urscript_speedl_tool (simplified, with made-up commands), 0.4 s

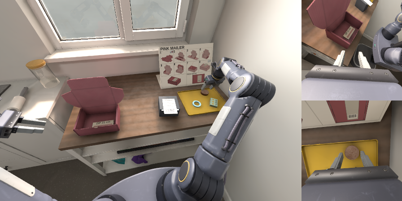R 403 539 624, -5 97 25, 98 0 18, 55. L -472 437 253, 70 67 23, 51 -25 -82, 42. Base. Head -18 47. Camera 1356, 0 73 68, 100 0 0

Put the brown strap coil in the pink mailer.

right: speedl(in_tool([-0.006, -0.001, 0.047, 0.00, 0.00, 0.00]), a=5)
right: rq_move(93)
left: speedl(in_tool([0.000, 0.000, 0.000, 0.00, 0.00, 0.00]), a=5)
left: rq_move(157)
set_base([0.000, 0.000, 0.000])
set_head([0.00, 0.00])
